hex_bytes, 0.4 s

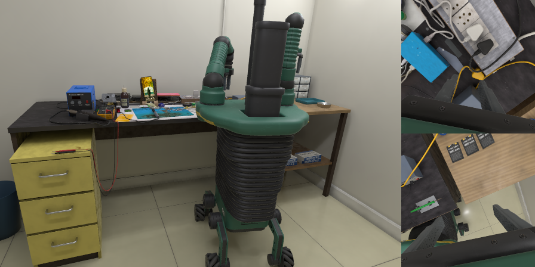R 585 128 1714, 0 100 0, 99 0 16, 110. L 199 284 1886, 0 100 -1, 59 1 81, 46. Base. Camera 1162, 1 32 95, 100 -4 0

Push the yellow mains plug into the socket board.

80080080080080080000076C93D89D8027FD766948800800800
